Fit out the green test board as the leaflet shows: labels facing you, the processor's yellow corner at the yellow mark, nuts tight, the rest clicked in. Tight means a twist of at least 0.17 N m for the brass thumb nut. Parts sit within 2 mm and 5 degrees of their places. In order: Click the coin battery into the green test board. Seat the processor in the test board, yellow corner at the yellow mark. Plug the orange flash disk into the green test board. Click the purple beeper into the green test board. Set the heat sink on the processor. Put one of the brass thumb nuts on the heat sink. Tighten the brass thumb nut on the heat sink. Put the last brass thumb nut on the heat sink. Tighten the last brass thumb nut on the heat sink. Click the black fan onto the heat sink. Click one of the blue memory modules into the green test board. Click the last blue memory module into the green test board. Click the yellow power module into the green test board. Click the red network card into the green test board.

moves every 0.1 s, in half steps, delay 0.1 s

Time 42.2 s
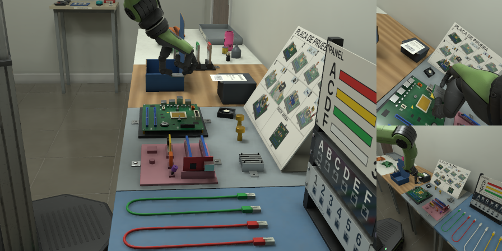C523 R494582537498600503599502512016t515525607i517567608m506545563r490543556e454477488

R500500500500500498500
hold
Rt501503498
hold
hold
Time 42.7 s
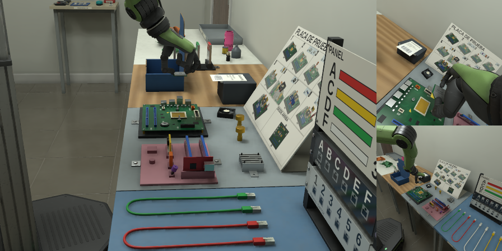C523 R494582537499600503599501512016t516525607i517567608m506545563r490543556e453477488

hold
hold
R500502500
R500514500e504510503
R500528500e504526503
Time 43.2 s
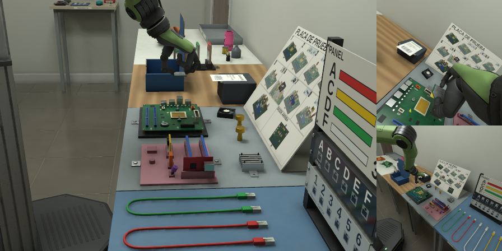C523 R494583537499600503599501512016t517525607i517567608m506545563r490543556e453478488

R500544502e504536503
R500556502e504542503
R500558502e506544503
R500556502e504546503
R501552504e502546502
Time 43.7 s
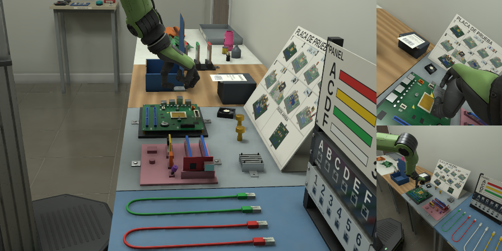C523 R494596537497600503599502512016t517525607i517567608m506545563r490543556e454489489

R501554504e502546502
R501552504e500546500
R501554504e500546500
R501550504e500546500
R501540504e498548498
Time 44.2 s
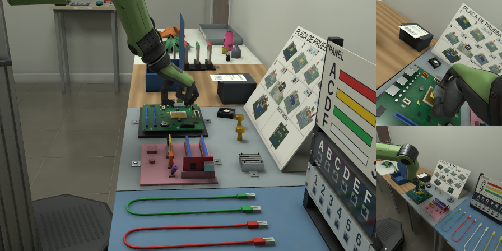C523 R494608537497600503599502512016t517525607i517567608m506545563r490543556e454502489

R501524504e498532498
hold
R500498500500500500500
hold
hold
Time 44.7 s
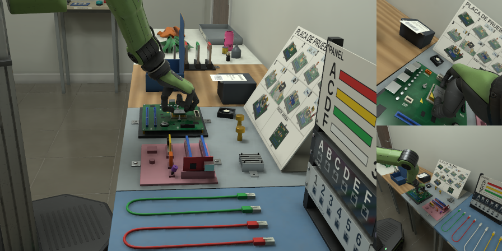C523 R494611537498600503599501511016t517525607i517567608m506545563r490543556e454506488

hold
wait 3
R498502498504502499500
R496506499508502499500
hold
R498502498504500499500
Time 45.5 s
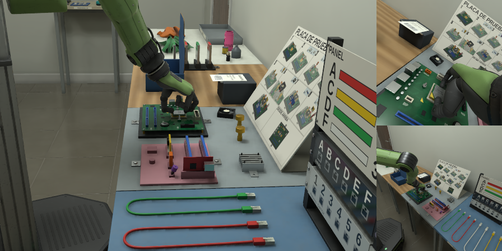C523 R493612537499600506599500511016t517525607i517567608m506545563r490543556e449509485

hold
hold
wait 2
Rt498503498i501493497
hold
hold
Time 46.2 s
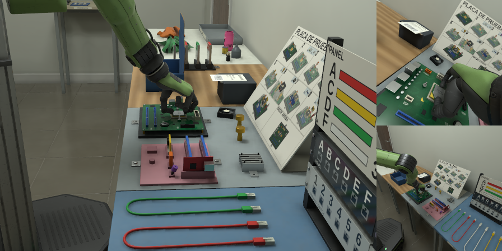C523 R493612537499600507599500511016t516525607i517567608m506545563r490543556e449510485

R500496500
R500490500
R498486500
R498490500
hold
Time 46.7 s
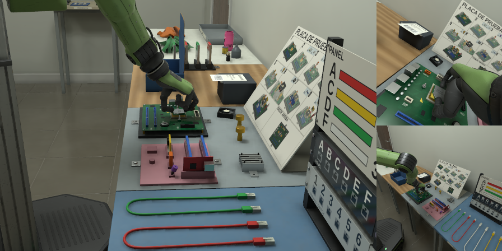C523 R493610537499600507599500511016t515525607i517567608m506545563r490543556e448508485

hold
hold
R500504500506500501500
R500510500512502502500
hold
R500504500504500499500t500502498
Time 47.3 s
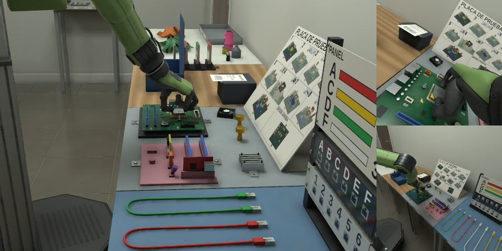C523 R493611537498599512600501510016t515525607i517567608m506545563r490543556e446510483

hold
hold
hold
hold
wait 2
R498502500
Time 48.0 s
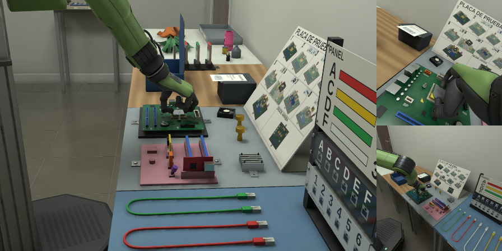C523 R493612537498599513600500510016t516525607i517567608m506545563r490543556e445511483

R498508500e498508500
R500514500e500512500
hold
hold
hold
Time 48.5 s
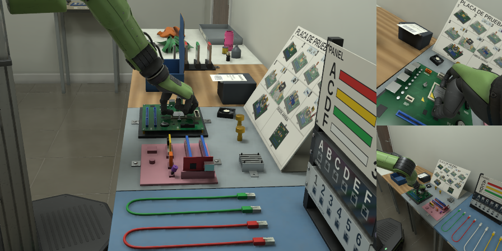C523 R493613537499599513600500510017t516524607i517567608m506545563r490543556e445513483

R502500500
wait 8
Rt500502499i501496498
Rt500501500i500499500
Rt500498500i500501500
Rt500497500i500503500
Rt499495500i499505500
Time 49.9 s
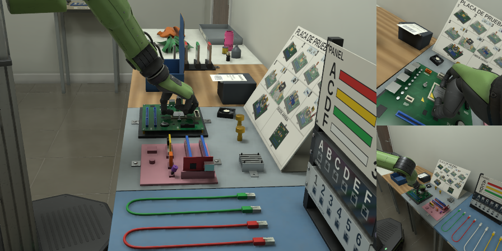C523 R494613537498599513600500510017t516524607i517567608m506545563r490543556e445512483

Rt499494500i499508500m500499502r500499502
Rt499494500i499507500m500499506r500499505
Ri499506499r500499505
Rt501497500i500501499m500500506r500499505
Ri500499500m500500506r500499505
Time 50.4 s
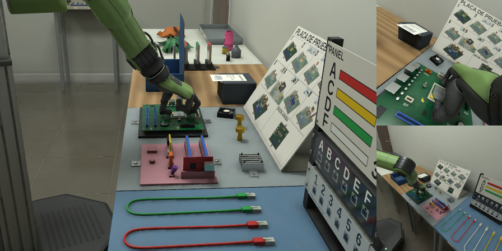C523 R494613537498599513600500510027t515518606i516576607m506544568r490542560e446512483

Rr500499505
Rm500500503
Rt501498500m500500502
R498498500
R498488500e498488498
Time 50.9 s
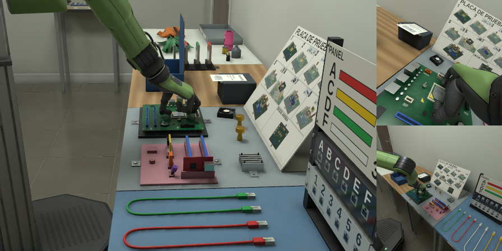C523 R494613537498599513600500510028t516517607i516575608m506544574r490541566e446512483

R498472500t501500500e498472498
R500454500t501503500e502458502
R500444500e506448503
R498438500e509446505
R498442498t499501500e504448503
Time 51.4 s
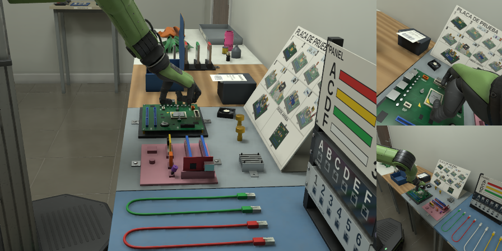C523 R494602538499599512600500509026t517519607i516575608m506544574r490541566e447501484

R497446496e502452500
R497448494e500454500
R497448494e500454500
R497450496e498454498
R497458496e491460495
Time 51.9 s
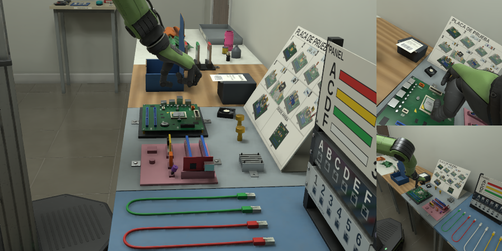C523 R494590538499599512600500509025t516519607i516575608m506544574r490541566e446489484

R497474496e491476495
hold
hold
hold
hold
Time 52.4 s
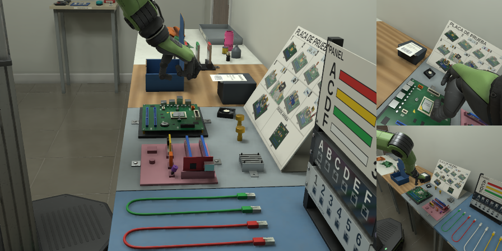C523 R494587537498599513600500510025t516519607i516575608m506544574r490541566e445486483

hold
Rt500500501i500501502
Rt501496508i499507510
Rt503486515i498519516
Rt500475516i499524514
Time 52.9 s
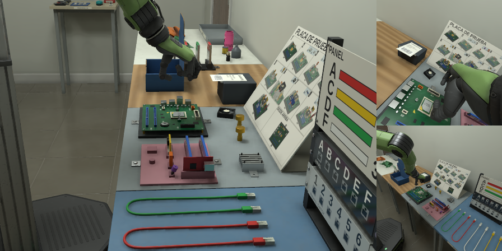C523 R494587537498599513600500510034t517515615i515583618m506544574r490541566e445486483

Rt499474509i500519507
Ri501512500
Rt498492498
hold
hold
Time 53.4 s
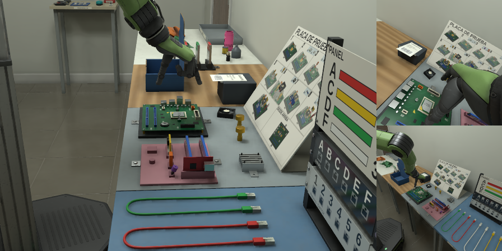C523 R494587537498599513600500510071t516489623i515605624m506544574r490541566e445486483

R512510482t499512501i500491501
R523520459t500516501i500489501
R531530433t500515501i500488501
R533534417502500500500t500512500i500487500
R530534405t500513500i500486500
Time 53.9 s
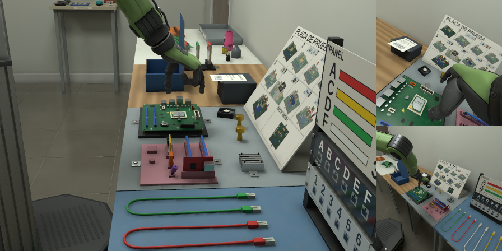C523 R499592525498599513600500510047t515505624i515591625m506544574r490541566e442489481

R521530400502500500500t500514500i500487500
R513526399t500512500i500487500
R507524400502500500500t500510500i500488500
R498522397t500508500i500488500
R491518398502500500500t500508500i500490500
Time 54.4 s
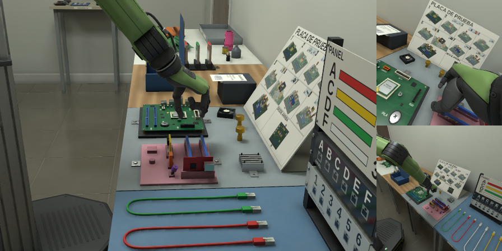C523 R502599499498599515599500510020t515522625i515571625m506544574r490541566e434495479

R482514397t500503500i500496500
R475510400t500504500i500497500
R467508402502500500500t500501499i500498499
R461504406t500506499i500493499m500500498r500500498
R463502422t500501500i500499500m500500499r500499500
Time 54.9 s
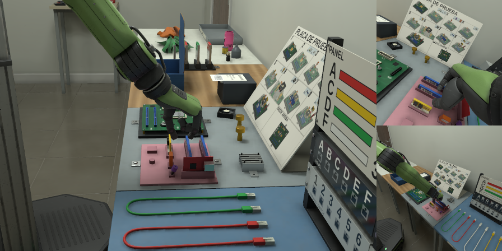C523 R495602474498598517599500510011t515528624i515564625m506544574r490541566e428501478

R469500446t500505499i500496499m500500499r500500499
R480500472t500499501i500503501m500500501r500500501
R493500491
hold
hold
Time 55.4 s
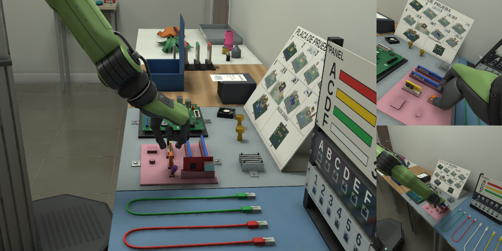C523 R491602466498599517599500510010t515529625i516564626m506544574r490540566e425502478

hold
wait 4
R500502500
R500504500
R500506500e500508500
R500506500e500508500
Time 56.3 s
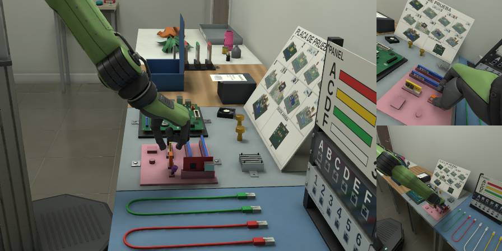C523 R491602466498599517599500510010t515529625i516565626m506544574r490540566e425503478

R500508500e500510500
R500508500e500510500
R500510500e500510500
R500510500e500512500
R500510500e500512500
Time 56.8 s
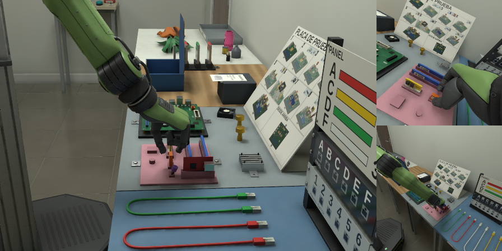C523 R491605466498599517599500510010t515529625i516565626m506544574r490540566e425506478

R500508500e500510500
R500508502e500510500
R500508502e500510500
R500508502e500510500
R500508500e500510500
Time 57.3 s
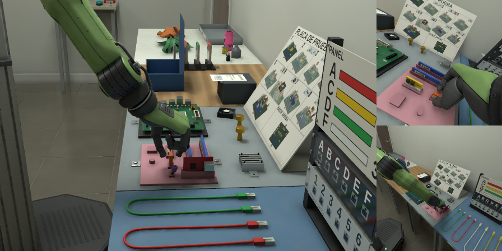C523 R491607466498599517599500510010t515529625i516565626m506544574r490540566e425508478

R500506500e500508500
R500504500e500506500
R500502500
hold
hold
Rt500507500i500494500
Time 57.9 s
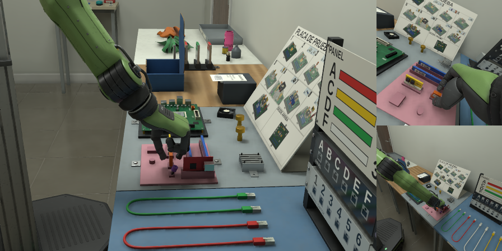C523 R491608466498599517599500510010t515529625i516565626m506544574r490540566e425509478

hold
Rt500507500i501494500
Rt500506500i501493500
Rt500506500i501494500
hold
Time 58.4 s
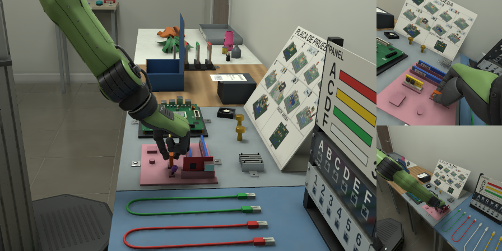C523 R491608466498599517599500510000t515537625i516557627m506544574r490540566e425509478

Rt500506497i500494497
Rt501511495i502489495m500500497r500500497
Rt501514494i502486494
Rm500500497r500500497
Rm500500497r500500497
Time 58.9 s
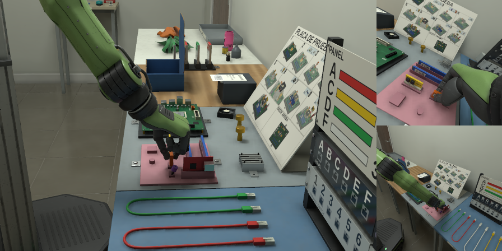C523 R491608466498599517599500510000t515538624i516556625m506544571r490540563e425509478

Rm500500497
Rm500500497r500500497
R500498500
R500488500m500500497r500501497e500490500
R500472500e500474500
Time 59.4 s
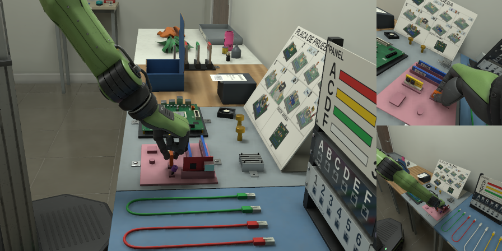C523 R491608466498599517599500510000t515538624i516556625m506544568r490541559e425508478

R500458502e500460500
R498458502m500500497r500501498e500460500
R498470502e498470500
hold
R500498500m500501498r500501499
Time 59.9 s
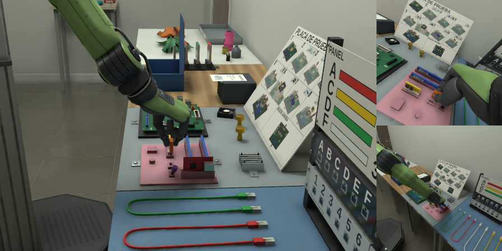C523 R491600466498599517599500510000t515538624i516556625m507544564r490542556e425500478

hold
hold
hold
R517494518
R535488538500502500500
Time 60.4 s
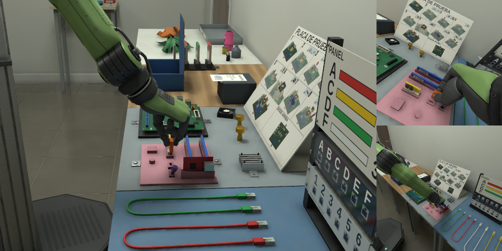C523 R492600467498599517599500510000t515538624i516556625m507545562r490543556e426500478

R554480559
R560476573
R559472583
R554472588500502498500
R546472591
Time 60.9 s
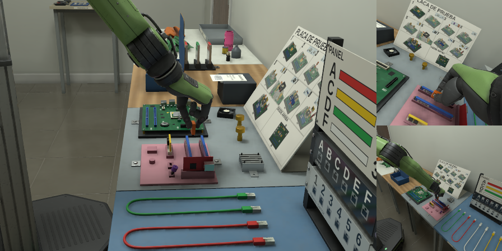C523 R506594485498599517600500509000t515538624i516556625m507545562r490543556e435492479

R541470593
R533470596
R525470598500502498500
R517468601
R509468600t503513495
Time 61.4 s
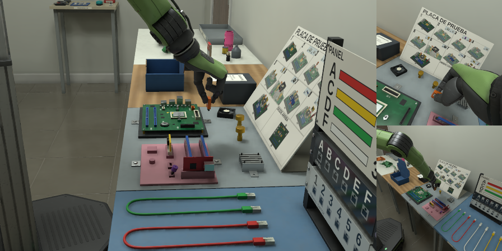C523 R514586510500599516600499508000t515538624i516556625m507545562r490543556e446483483

R499468601502500498500
R491466600
R483464599502502498500
R474464596
R466464593
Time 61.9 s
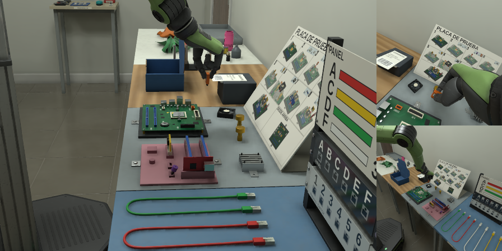C523 R512577536502599517600497506000t515538624i516556625m507545562r490543556e456474490

R459464586
R461470570
R468476551502500498500
R482486529
hold
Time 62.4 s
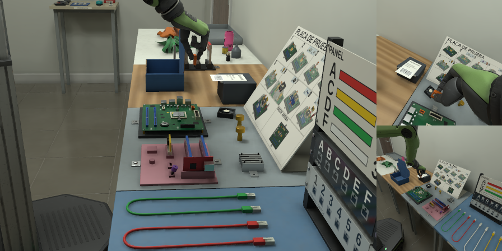C523 R503571552503598518600496506000t515538624i516556625m507545562r490543556e462468497

R500500500500500502500
hold
R500500500
hold
hold
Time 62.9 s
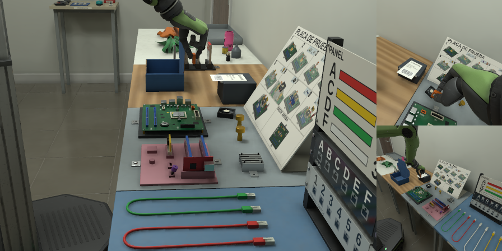C523 R503571552502598518600497506000t515538624i516556625m507545562r490543556e463467497

hold
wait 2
R500502502
R500512500e500512502
R500528500e500528500
R500544500e503538504
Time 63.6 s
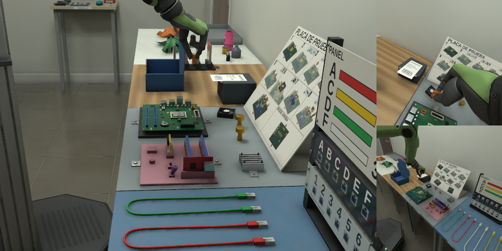C523 R503572551502598518600497506000t515538624i516556625m507545562r490543556e463470497

R500554502e509542509
R500560502e512542515
R500558502500500498500t501513496e510542511
R500550502e502546502
R500548502e498548498
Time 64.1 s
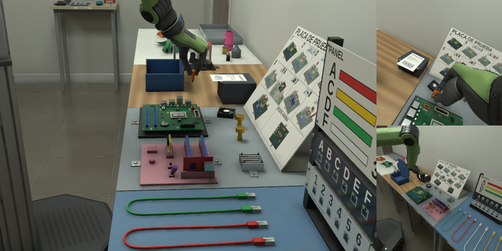C523 R503586551500599517600499506000t515538624i516556625m507545562r490543556e465481499

R500552502e500546500
R500552502e502546502
R501552504e500546500
R501546504e495548495
R498536502e488552487
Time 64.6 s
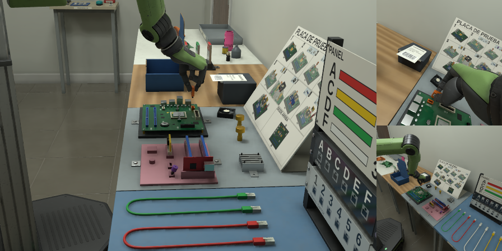C523 R503598551501599517600498506000t515538624i516556625m507545562r490543556e464494499

R498522502e490534489
hold
hold
R500498500
hold
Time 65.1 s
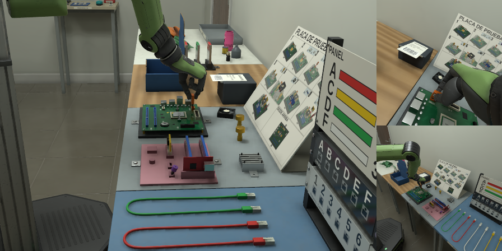C523 R503602552502598517600497506000t515538624i516556625m507545562r490543556e463498498

hold
hold
R500500500
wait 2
R500496500500502498500
R500492500499506496500
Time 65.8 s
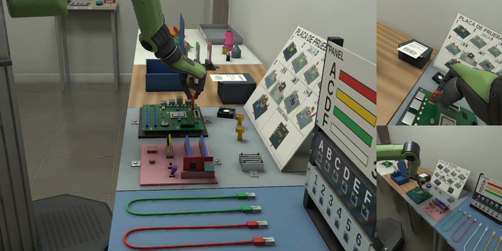C523 R503602552502598517600496506000t515538624i516556625m507545562r490543556e463498497

hold
hold
hold
hold
R500506500e495512495
R500516500e495522495
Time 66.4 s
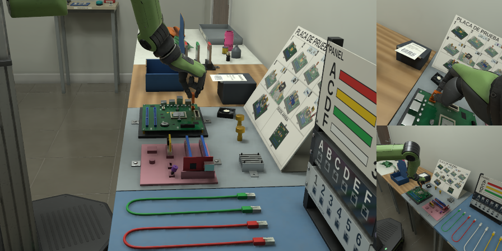C523 R504601552505598517600495503000t515538624i516556625m507545562r490543556e463499497

R500522500e497524496
R500514500500500500500e500514500
Re500506500
hold
hold
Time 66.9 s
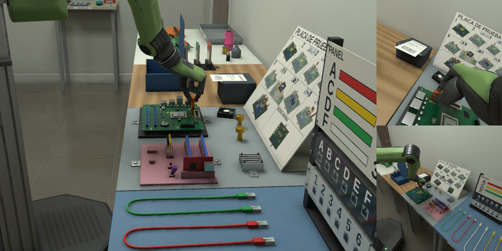C523 R504604551505598517600494503000t515538624i516556625m507545562r490543556e463502497

hold
hold
hold
hold
Rt504520492i504479491m500500501r500500501
